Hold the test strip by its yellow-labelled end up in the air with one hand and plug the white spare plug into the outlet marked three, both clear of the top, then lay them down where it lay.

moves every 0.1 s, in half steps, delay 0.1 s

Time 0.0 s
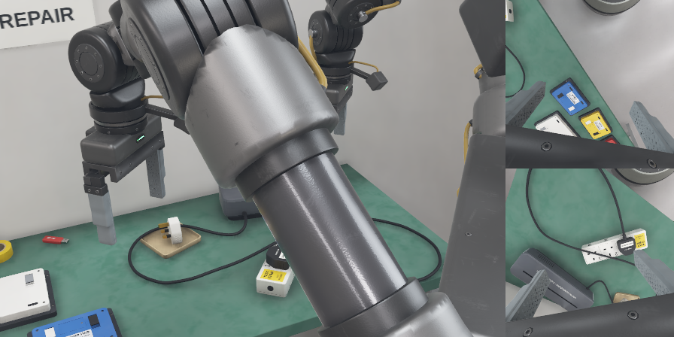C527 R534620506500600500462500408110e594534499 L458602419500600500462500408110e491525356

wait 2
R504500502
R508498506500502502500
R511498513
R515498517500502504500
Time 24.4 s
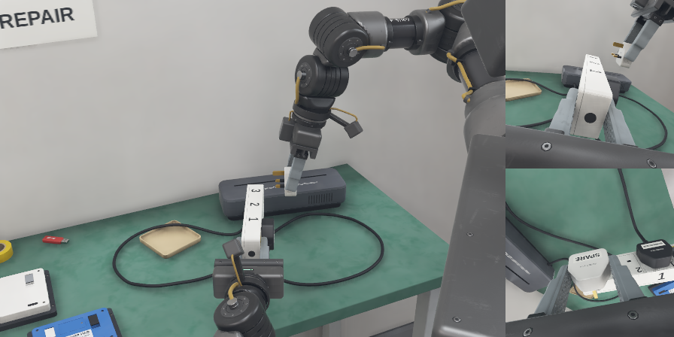C527 R515641505475597500496499400049e591571518 L496649472505502600600500495032e459627352

R482532499500500502500
R482506499
hold
hold
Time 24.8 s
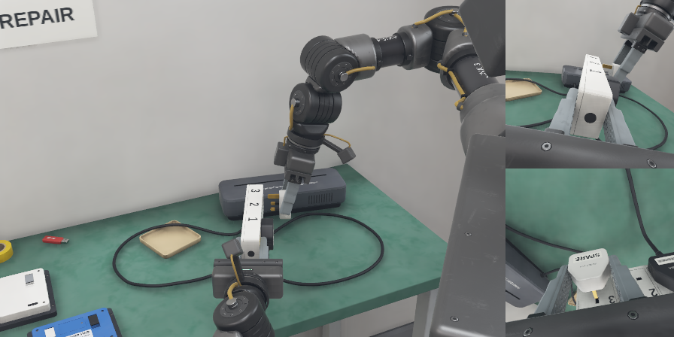C527 R512651505475597500495499400049e587574519 L496649472505502600600499495032e459627352

hold
R494498500
R488498499500500498500
R484498499
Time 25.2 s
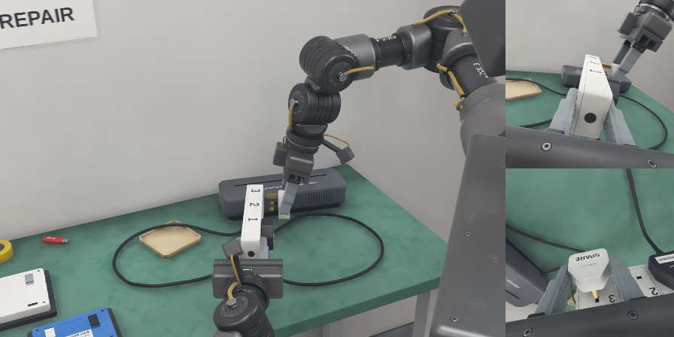C527 R511651505474597500495499400049e587574518 L496649472505502600600499495032e460627352

R486498499
R490496502
R494496504500498502500
R496496500
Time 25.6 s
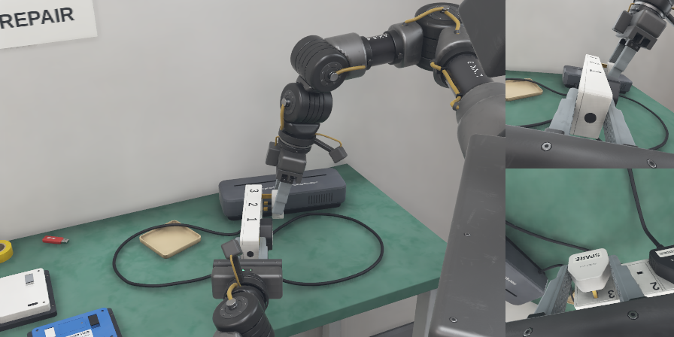C527 R508651505476597500495499400049e583573518 L496649472505502600600499495032e460627352

R496498496500498500500
R494500496
R492504498
R492502502500498502500
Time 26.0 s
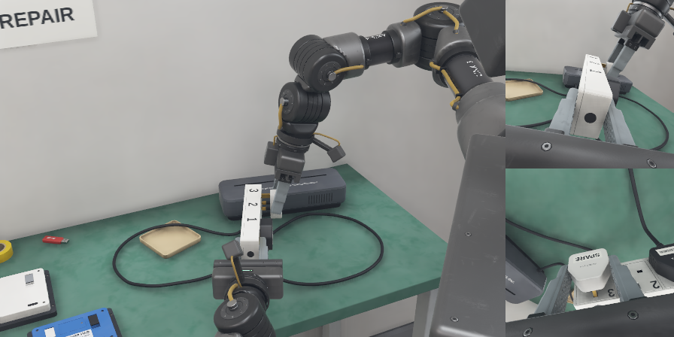C527 R507651505476597500496499400049e583572518 L495649471504502600600499496032e460627352

R492500504
R490498504500496500500
R490496502
R492496500
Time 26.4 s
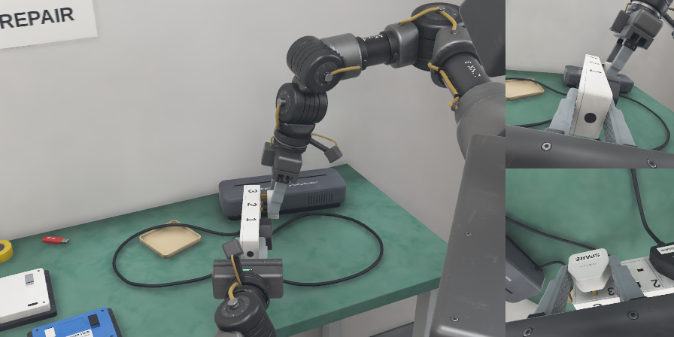C527 R506651505475597499498499400049e581572518 L495649472503503600600499497032e460627352

R496496498
R506498496500504502500
R512498497500506502500
R510498496
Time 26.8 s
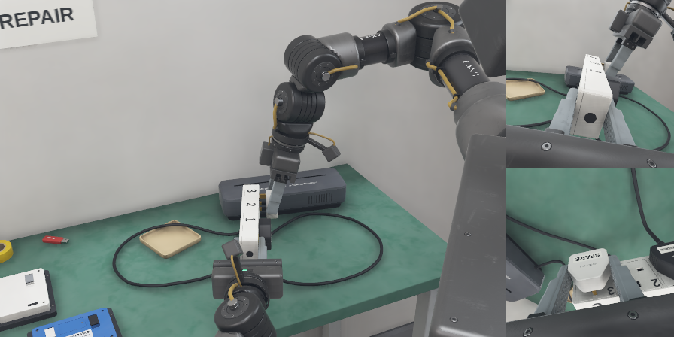C527 R506651505476597499498499400049e581572518 L495649472503502600600499497032e460627352

R504498498500502500500
R500498498
hold
R500498498500500500540
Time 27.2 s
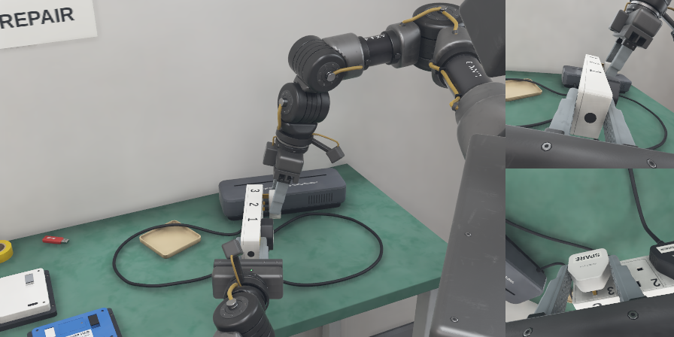C527 R507651505475597500495499400049e582573518 L496649472505502600600499495032e460627352

R500498498500500500540
R500498498500500500540
R500500500500500500540
R500500500500500500540
R500498500500500500540
R502498498500500500540
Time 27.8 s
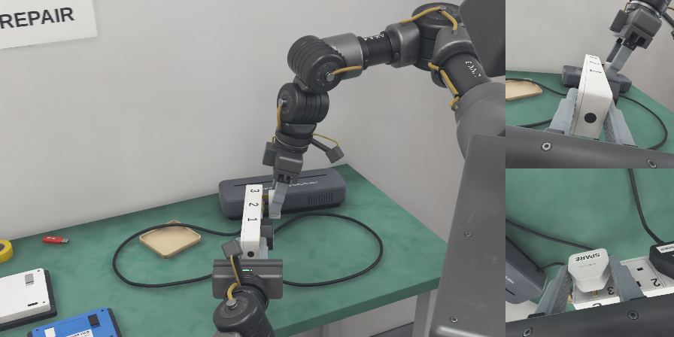C527 R507651505476597500495499400054e582573518 L496649472505502600600500495032e460627352

R502498498500500500540
R500500500500500500527
R500500500
hold
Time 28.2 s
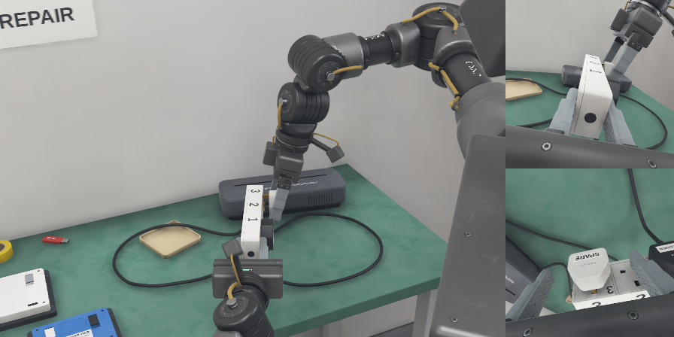C527 R507651505476597500495499400106e582573518 L496649472505503600600500495032e459627352

hold
R498498498500498500500
R486502497502486500500
R474504499504470498500
R468506499506450494500e452482492
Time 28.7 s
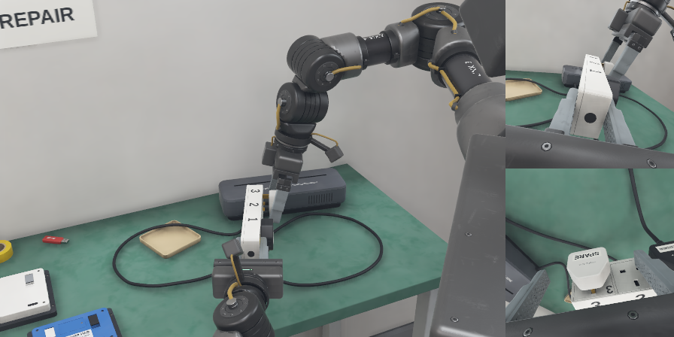C527 R506651505476597499499499400110e581572518 L496649472505503600600500495032e459627352

R468504497508432490500e446476490
R482502497510424490500e454480490
R496500498510420490500e464484490
R506500498508420490500
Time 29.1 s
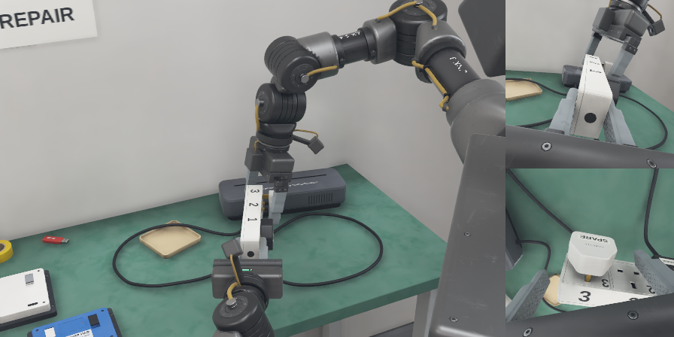C527 R500652504483598495543503410110e571569516 L496649472505503600600499495032e459626352

R506500500508422490500
R504500500510420490500e467478487
R502500500510420490500
R502498500510424490500
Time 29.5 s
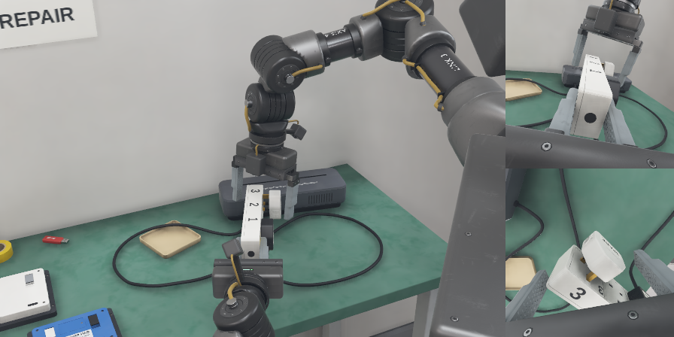C527 R501652505493600495586503450110e564565514 L496649472505503600600500495032e459626352

R504498500508434492500
R502498500506458496500
R502500500502484498500
hold
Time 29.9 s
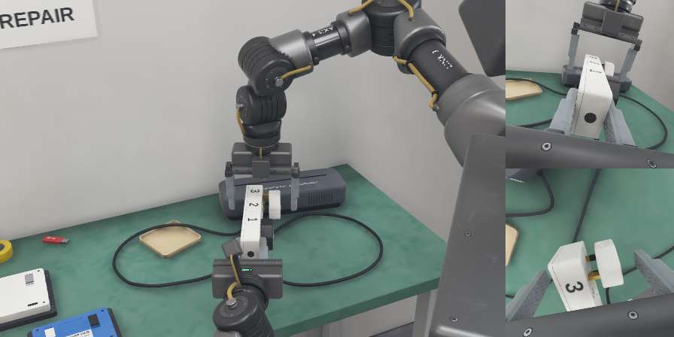C527 R501652505500600499600500494110e559562512 L496649472505503600600500495032e459627352

hold
R500502498500500500460
R500506498500500500460
R498506500500500500460
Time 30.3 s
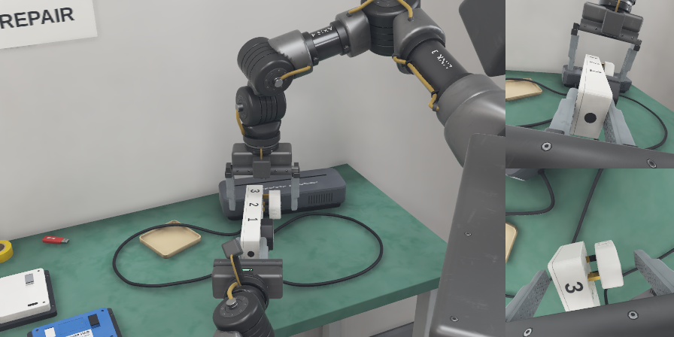C527 R502652505500600499600500495110e559562512 L496649472505503600600500495032e459627352

R494502500
R492498500
R492498500500500500460
R494498500500500500460
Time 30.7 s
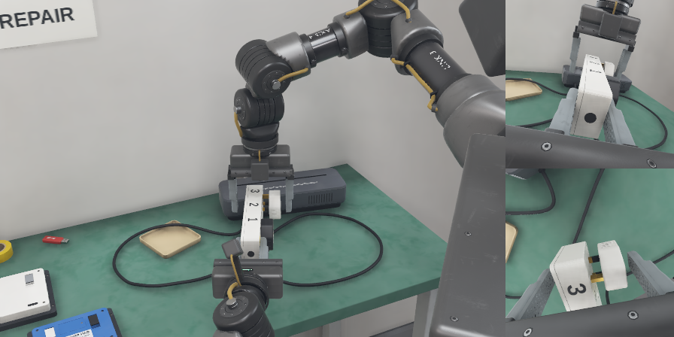C527 R501653505500600499600500495087e558563511 L496649472505503600600500495032e459626352

R494498500502500502460
R496498500502500502460
R498498498500500500460e498492496
R498498498500500500460
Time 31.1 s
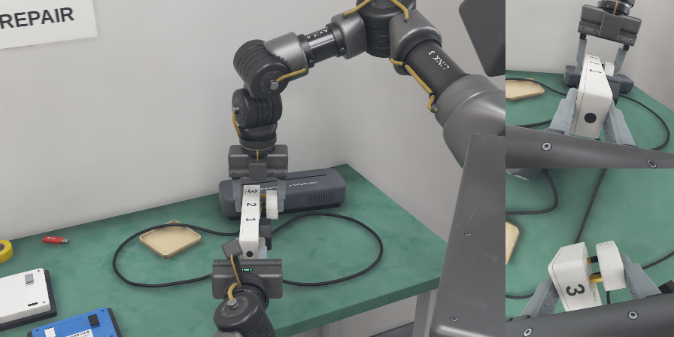C527 R500653505500600500600500495070e557563511 L495649472503503600600500497032e460627352

R498498498500500500460
R500500498500500500460
R500500500500500500460
R500500498500500500460
R500498498
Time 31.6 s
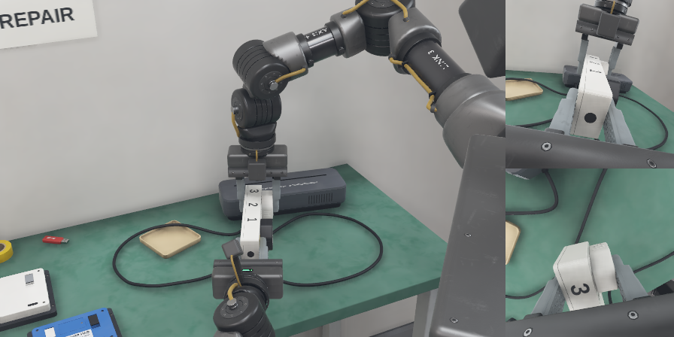C527 R500653505500600499600500495053e557562511 L496649472504503600600499496032e459627352

hold
hold
hold
hold
hold
R500500498500500500537
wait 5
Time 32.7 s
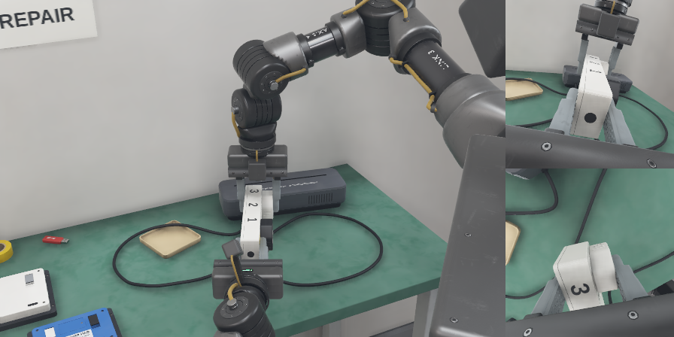C527 R500653505500600499600500495056e557562511 L496649471505502600600499495032e459627352

hold
hold
hold
hold
R500496500 L500498498500500490500e500500500
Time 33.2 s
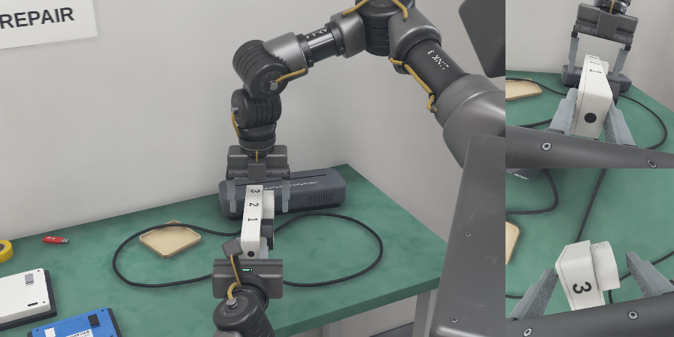C527 R500653505500600499600500495090e557562511 L496649472505503600600500495032e459627352

R498492500 L500498500500500462500e502514492
R496486500 L500498500499500440500
R496486500 L500498498499500430500
R496486498 L500496498499498430500
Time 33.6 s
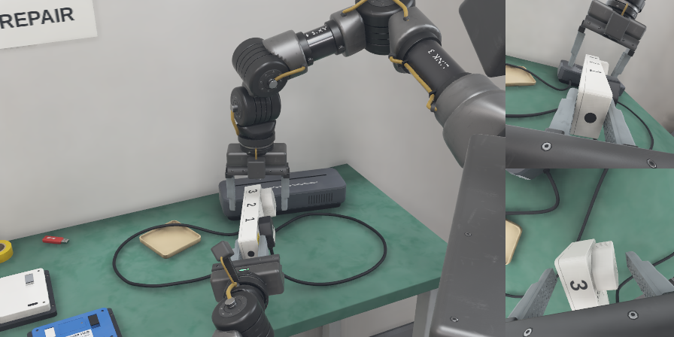C527 R499652505500600499600500495090e556561510 L496649472506503600597475495032e460629350

R496486498 L500498498499498430500e511536484
R496484500 L500498500499498430500
R496484500 L498498500499500430500
R496486500 L498496498499500428500
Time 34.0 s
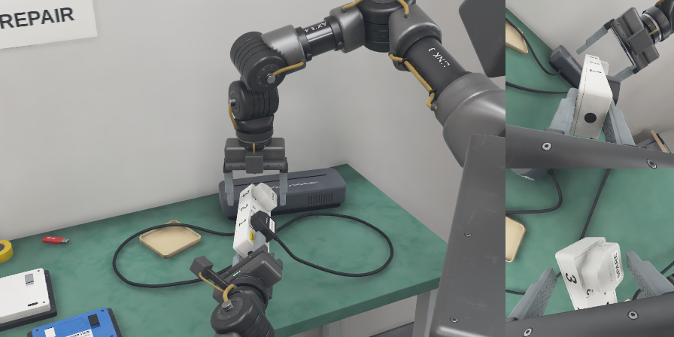C527 R498649505500600499600500495090e556559510 L496649472506502600572430497032e462637347

R496486500 L500496498499498430500
R496486500 L502498500499498430500e518532491
R496486500 L500498500499498430500
R496488500 L500498498499500440500
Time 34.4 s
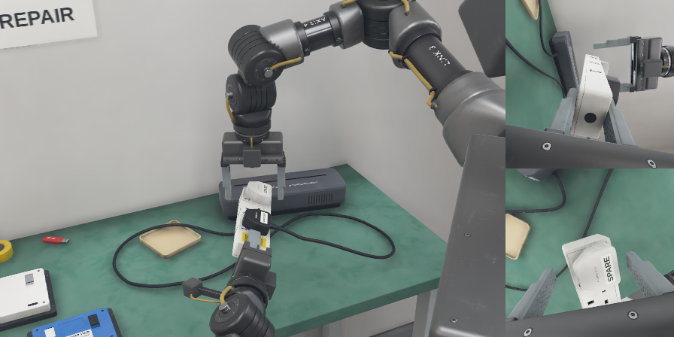C527 R497646505500600499600500495090e556558509 L496649472506501600527404500032e465644344

L500498498501500466500
R500496498
hold
hold
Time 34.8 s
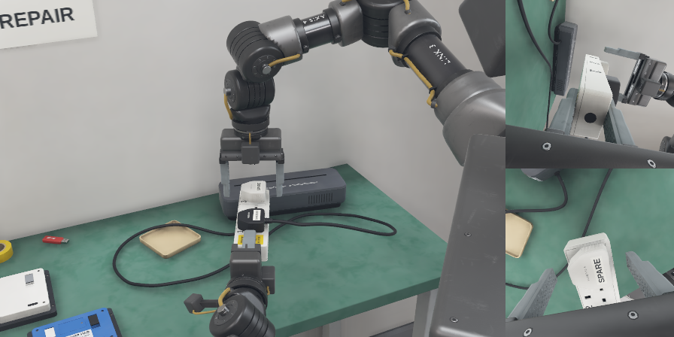C527 R497644505500600499600500495090e555557509 L496649472506501600499400501032e468648343

hold
hold
hold
hold
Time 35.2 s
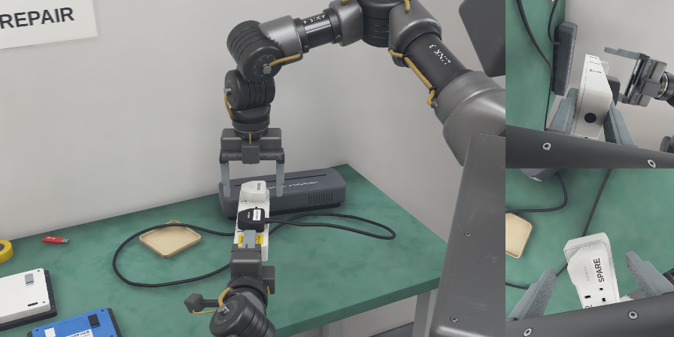C527 R497644505500600499600500495090e555557509 L496649472506501600500400501032e468648343

R500500498500500500460
R500500498500500500460
R500500500500500500460
R500498500500500500460
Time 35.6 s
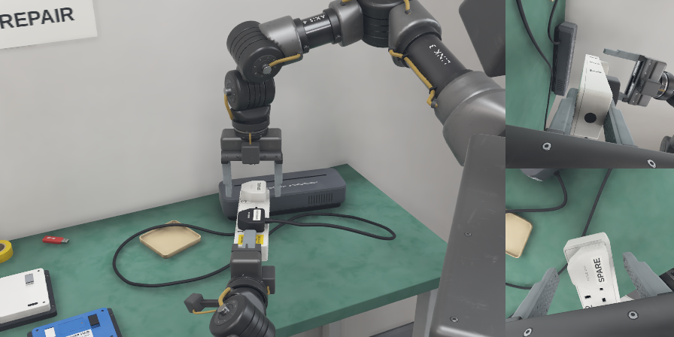C527 R497645505500600499600500495076e555557509 L496649472506501600500400501032e468648343

R500498500500500500460
R500498498500500500460
R500498498500500500490
R500496498500500500490
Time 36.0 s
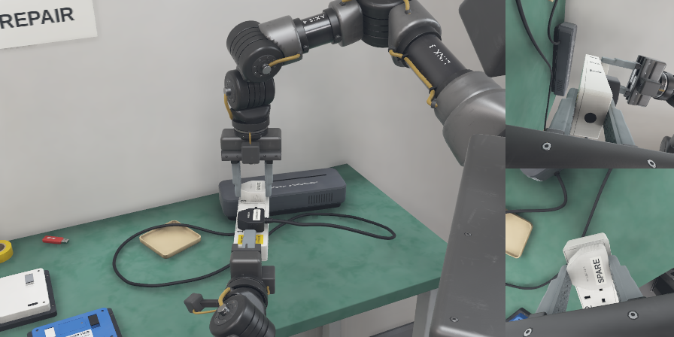C527 R497644505501600499600499495047e555557509 L496649472506501600500400501032e468648343

R502494498500500500490
R502492498
R500490498
hold
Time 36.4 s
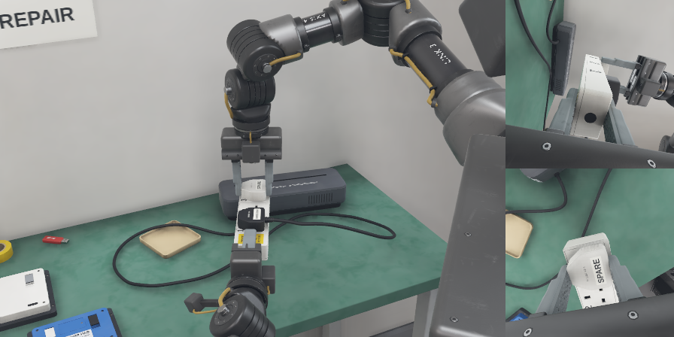C527 R497644505501600500600499495047e556557508 L496649472506500600500400500032e468648343

hold
hold
R502496498496500502527
hold
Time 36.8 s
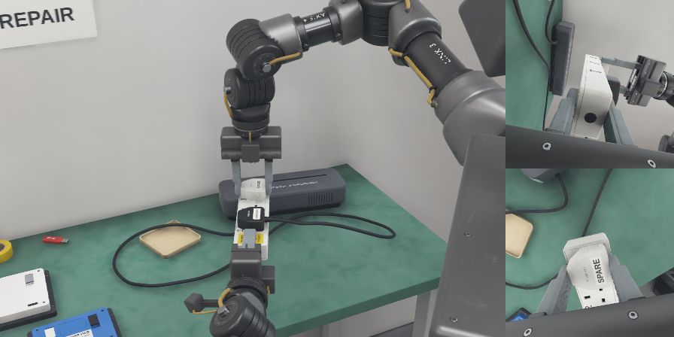C527 R497643505501600501600499495047e555556508 L496649472506499600499400499032e468648343

hold
R500498500
hold
hold
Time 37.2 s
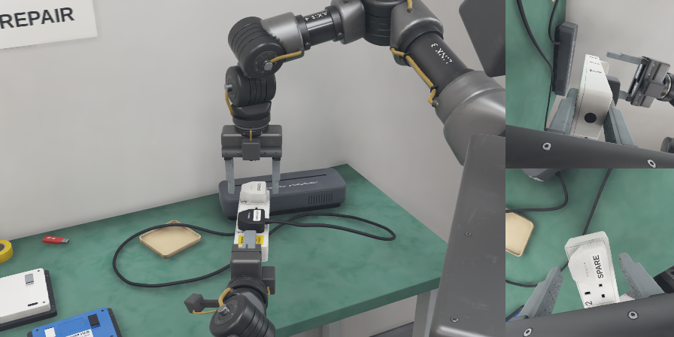C527 R497643505500600499600500495074e556557509 L496650472506501600500400501032e468648343

R500504494
R501518470
R500532448
R499538438
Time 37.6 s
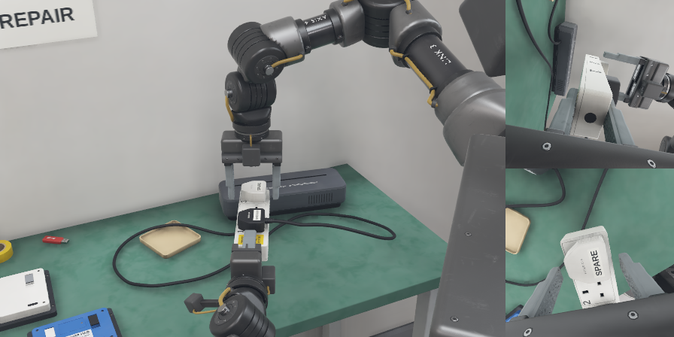C527 R497646501500600499600500495074e556557509 L496649472506501600500400501032e468648343

R498534442
R499520466
R501508488500498500500e492496496
R500500498
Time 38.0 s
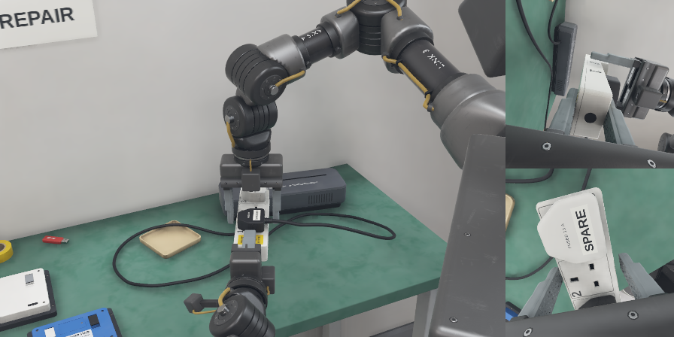C527 R497652492500600499600500495074e552560509 L495649472506501600500400501032e468648343

hold
R500498498500500500460
R500498500500500500460
R500500500500500500460
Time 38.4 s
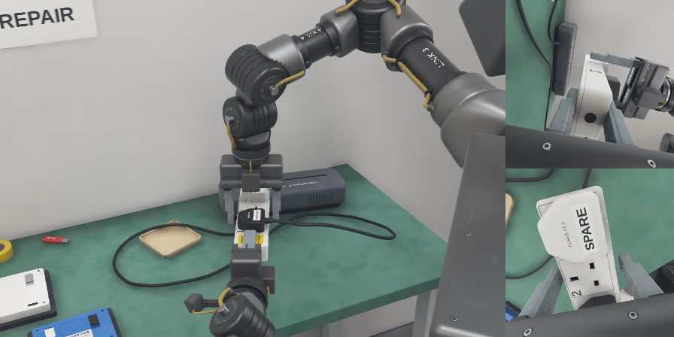C527 R497651492500600499600500496065e551559508 L496649472506501600500400501032e468648343

R502500500500500500460
R502500500500500500490
R500498500500500500490
R500498500500500500490
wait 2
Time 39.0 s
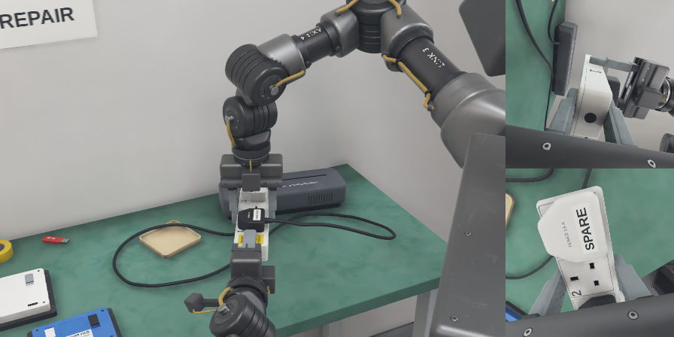C527 R497651492500600499600500496057e552559508 L496649472506501600500400501032e468648343

hold
hold
L500498498502500500526
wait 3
R500498498 L500500498
hold
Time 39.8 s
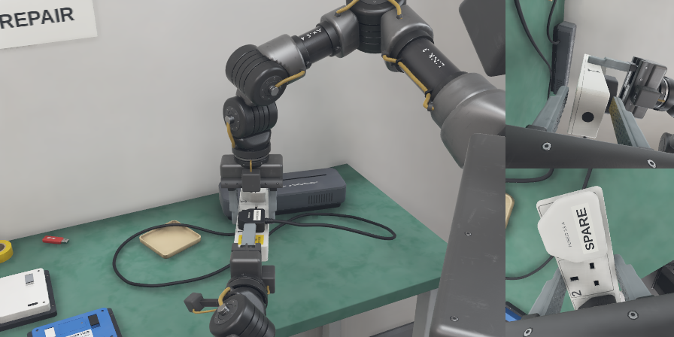C527 R497652492500600499600500496057e552560508 L496649472506500600500400500058e468648343

L501500488
L498500448
R506502502500502500500 L494500408
R531524515502512500500 L493498388
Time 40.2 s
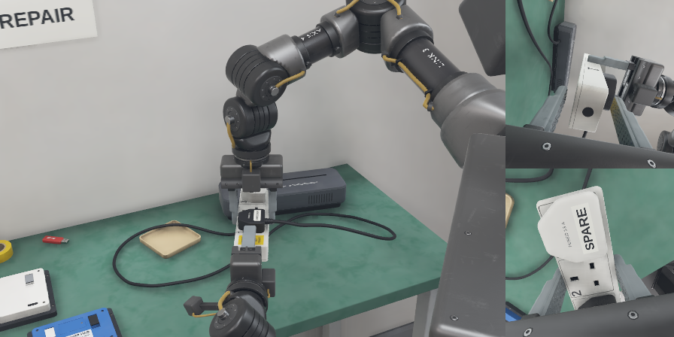C527 R497652492500600499600500496057e552560508 L495649467506500600500400500058e466649339

R555550530502522500500e549548534 L494498396e474506407
R564570541500530500500e556566538 L499500438
R558576539498530500500
R545576528500524500500 L502500502
